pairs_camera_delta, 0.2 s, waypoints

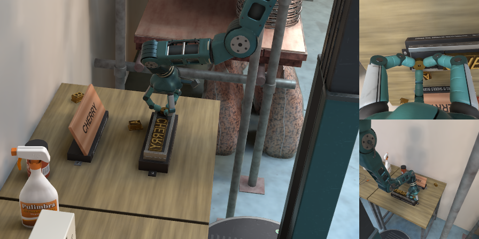R -49 -24 1795, -7 83 56, -63 39 -67, 21, tips 0 -19 135, 16 9 135, -16 9 136. Camera 1791, 6 -83 -56

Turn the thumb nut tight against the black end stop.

rotation rx=-1.8 ry=+23.9 rz=+16.2 grip=-15 thumb thumb_x=+0 thumb_y=+14 thumb_z=-9 index index_x=-19 index_y=-11 index_z=-15 middle middle_x=+19 middle_y=-11 middle_z=-16
